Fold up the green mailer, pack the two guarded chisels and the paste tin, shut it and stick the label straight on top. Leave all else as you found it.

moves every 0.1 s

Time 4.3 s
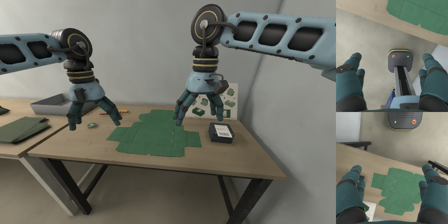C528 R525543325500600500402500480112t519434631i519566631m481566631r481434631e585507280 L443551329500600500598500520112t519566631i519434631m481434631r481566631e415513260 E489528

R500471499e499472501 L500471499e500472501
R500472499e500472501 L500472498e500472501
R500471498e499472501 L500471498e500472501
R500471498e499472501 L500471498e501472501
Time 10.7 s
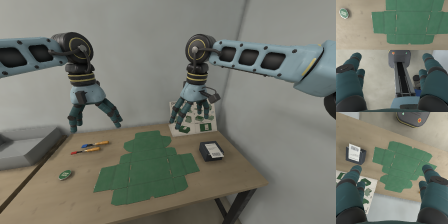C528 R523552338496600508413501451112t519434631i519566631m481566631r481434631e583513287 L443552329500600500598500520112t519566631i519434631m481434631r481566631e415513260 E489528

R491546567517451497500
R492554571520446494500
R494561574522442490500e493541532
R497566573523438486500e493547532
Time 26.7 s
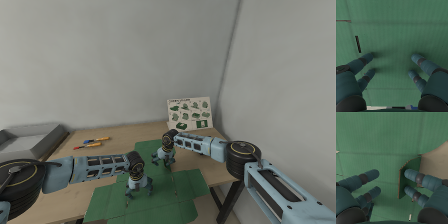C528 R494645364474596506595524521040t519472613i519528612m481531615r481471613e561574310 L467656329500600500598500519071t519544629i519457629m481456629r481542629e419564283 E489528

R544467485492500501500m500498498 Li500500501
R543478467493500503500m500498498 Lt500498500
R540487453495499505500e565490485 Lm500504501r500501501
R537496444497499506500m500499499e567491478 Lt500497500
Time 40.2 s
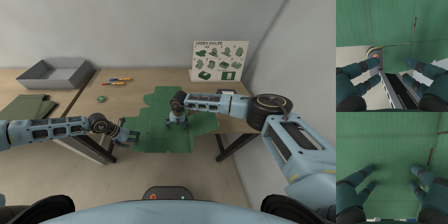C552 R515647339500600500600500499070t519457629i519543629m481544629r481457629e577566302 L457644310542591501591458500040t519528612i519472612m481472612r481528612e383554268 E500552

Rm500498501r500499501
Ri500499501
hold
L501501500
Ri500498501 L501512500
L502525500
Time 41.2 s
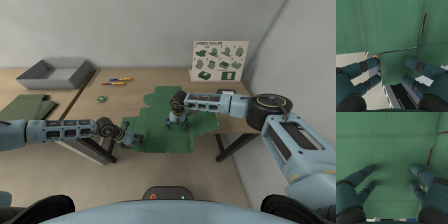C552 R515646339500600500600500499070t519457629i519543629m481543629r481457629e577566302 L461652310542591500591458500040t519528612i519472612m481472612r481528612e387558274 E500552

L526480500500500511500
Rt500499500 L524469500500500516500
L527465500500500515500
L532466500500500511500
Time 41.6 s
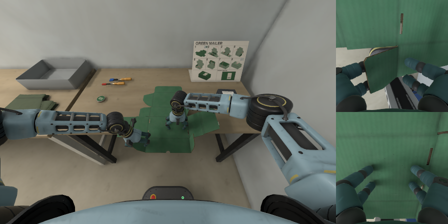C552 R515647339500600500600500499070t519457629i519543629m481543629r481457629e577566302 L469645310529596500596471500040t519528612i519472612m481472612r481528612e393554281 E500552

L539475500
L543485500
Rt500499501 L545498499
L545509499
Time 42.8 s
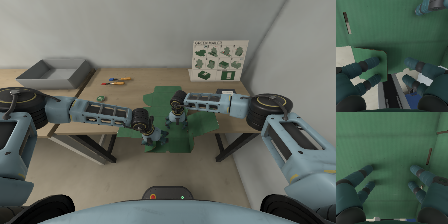C552 R515647339500600500600500499070t519457629i519543629m481543629r481457629e577566301 L488640310524597500597476500040t519528612i519472612m481472612r481528612e407554294 E500552

Rr500501500 L465460498500493501500
L476470496499484502500
Rm500497501 L490482494498473503500
L501490493497465504500
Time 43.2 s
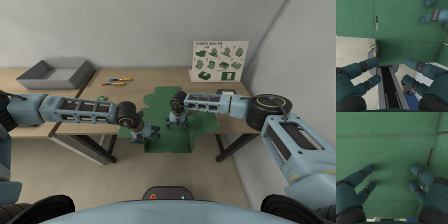C552 R515647339500600500600500499070t519457628i519543629m481543629r481457629e577567302 L480630309524597503597476510040t519528612i519472612m481472612r481528612e399549287 E500552

L508495492497460504500e509498508
L511498491497459504500e514498512
L512501491498458503500e519500514
L512504492499458502500
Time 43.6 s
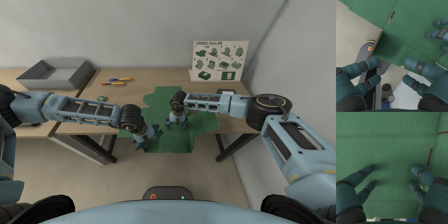C552 R515647339500600500600500499070t519457628i519543629m481543629r481457629e577566302 L482628306516598509582482555040t519528612i519472612m481472612r481528612e402548290 E500552

L511509492501457501500
L511514493502457500500
L510519493504457499500
L510523494506458498500
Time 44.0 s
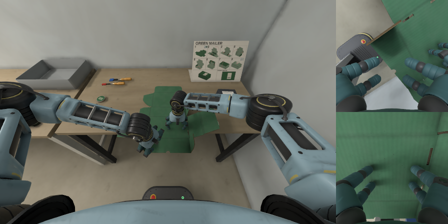C552 R515647339500600500600500499070t519457628i519543629m481543629r481457629e576566302 L485632304509598517548481586040t519528612i519472612m481472612r481528612e408552294 E500552

L509526494507458498500e523526511
L509527495507459498500
L507521496506468498500
hold
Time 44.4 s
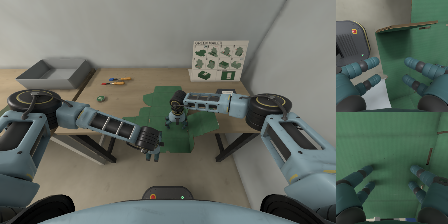C552 R515647339500600500600500499070t519457628i519543629m481543629r481457629e576566301 L487640303501597526507474596040t519528612i519472612m481472612r481528612e416560297 E500552

Rr500501501
L500502499
hold
hold
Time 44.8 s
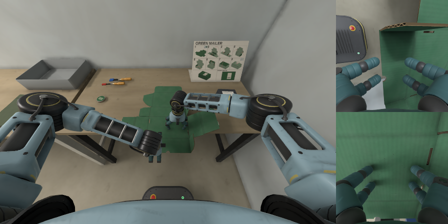C552 R515647339500600500600500499070t519457628i519543629m481543629r481457629e576566302 L488641303500596528500472596040t519528612i519472612m481472612r481528612e417562298 E500552

L500517499505500500500
L500532499510500500500
L501536504512500500500
Rm500496500 L501529512511500500500
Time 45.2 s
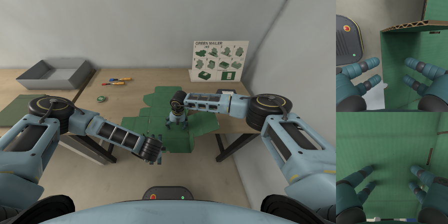C552 R515647339500600500600500499070t519457628i519543629m481543629r481457629e576566302 L488649303500594535500465594040t519528612i519472612m481472612r481528612e419567298 E500552

L501514520e506504501
L500499523e501493502
L500483521e496484503
Ri500499501 L500471516e492481502
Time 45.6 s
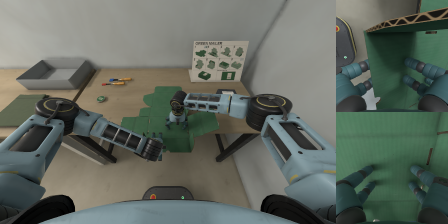C552 R515647339500600500600500499070t519457628i519543629m481543629r481457629e576566302 L488651309500591541500459591040t519528612i519472612m481472613r481528612e420567298 E500552

Rr500502501 L500465516e492478502
L501464519e491478501
L501467524e493478501
L501471527e495479501
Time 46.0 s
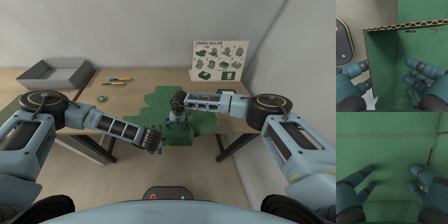C552 R515646339500600500600500499070t519457628i519543629m481542629r481457629e577566302 L488641314500591541500459591041t519528612i519471613m481471613r481528612e418560298 E500552

Rm500498501 L501477530
L501482529
L501488522m500502498
Rm500498500 Li500502499
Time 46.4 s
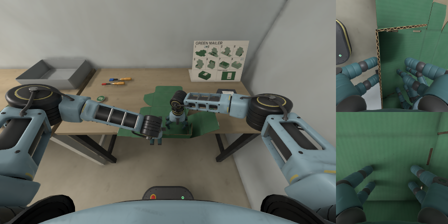C552 R515646339500600500600500499070t519457628i519543629m481542629r481457629e577566301 L488634323500591541500459591041t519528612i519471613m481470614r481528612e417556298 E500552

hold
L500499499i500502498m500503497
Rm500499500 L500503483
Ri500499500 L501504467499502500500
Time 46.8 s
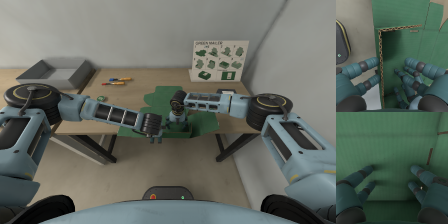C552 R515646339500600500600500499070t519457628i519543629m481542629r481457629e577566301 L488634323500591541500459591040t519528612i519472612m481472612r481528612e417556298 E500552

L502495458494509503500
Rr500503500 L503483459488518506500
L497474468485527507500
Re499504499 L489471478485533506500m500499501e477472489
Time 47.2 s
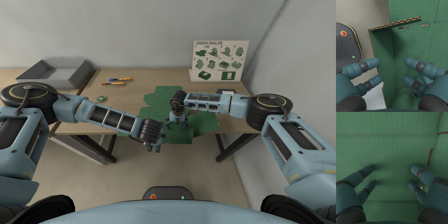C552 R515646339500600500600500499070t519457628i519543629m481542629r481457629e577566301 L488630311501595533516468593039t519528612i519473611m481474611r481528612e416553298 E500552

L477473489487537503500i500499501
Rr500503501 L467477497490540501500
Rm500500501 L459481502492541498500m500499501
L456484505494541497500
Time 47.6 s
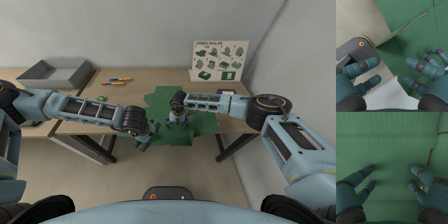C552 R515647339500600500600500499070t519457628i519543629m481542629r481457629e577567301 L479623308510598518554480582040t519528612i519472612m481473612r481528612e402546289 E500552

L454489507497541495500
Ri500498500 L453495508499541494500
L450503509502541492500
L448511510505540489500
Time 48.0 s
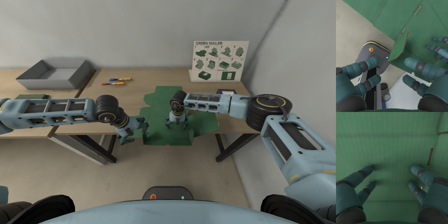C552 R515647339500600500600500499071t519457628i519543629m481543629r481457629e577567301 L465621311522597508583477551040t519528612i519472612m481472612r481528612e387547273 E500552

L446518511506539488500
L444524512507536487500
L445532513507530489500
L447540513506523491500
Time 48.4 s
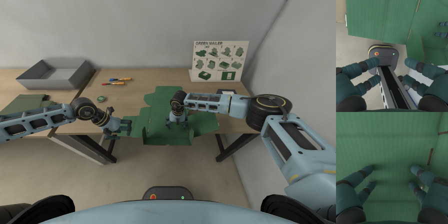C552 R515647339500600500600500499070t519457628i519543629m481543629r481457629e577567301 L450626314537593503591464517040t519528612i519472612m481472612r481528612e379552258 E500552

L451547512504515495500
L456549510e502509505
L470537507e503505508
L483521503
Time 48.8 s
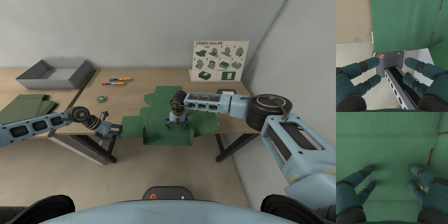C552 R515646339500600500600500499070t519457628i519543629m481543629r481457629e577567301 L433642318543590500590457501040t519528612i519472612m481472612r481528612e380555258 E500552

hold
hold
hold
Rr500502501
Ri500498501m500500501 L501508502
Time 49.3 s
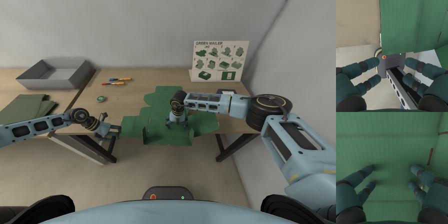C552 R515646339500600500600500499070t519457628i519543629m481543629r481457629e577567301 L431644318543590500590457500040t519528612i519472612m481472612r481528612e380555259 E500552

Rm500500501 L501523505500501500500
Rm500501500 L507529506500502500500
Rm500501500 L519524504
Ri500498500 L528505502
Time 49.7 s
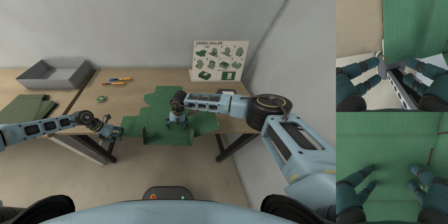C552 R515646339500600500600500499070t519457628i519543629m481543629r481458629e577566301 L433651319543590499590457499040t519528612i519472612m481472612r481528612e382557264 E500552

L531483500
Rr500501501 L531465499
L531453499
L534449499
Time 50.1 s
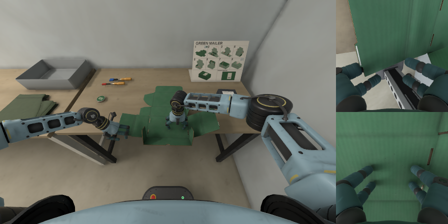C552 R515646339500600500600500499070t519457628i519543629m481543629r481458629e577566301 L443644320543590500590457499040t519528612i519472612m481472612r481528612e382555265 E500552

L537448499e501484505
L543451498e506484511
Rm500499500 L548457498e510485519
Rm500499500 L551465498e514486524
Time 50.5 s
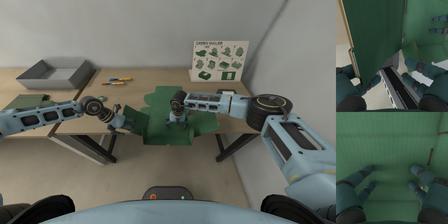C552 R515647339500600500600500499070t519457628i519543629m481543629r481458629e577567301 L455628320542591500591458499040t519528612i519471613m481472612r481528612e384551268 E500552

Rm500499500 L551474498
Rm500500501r500501500 L549481498
Rm500500501 L548487498
L540491499
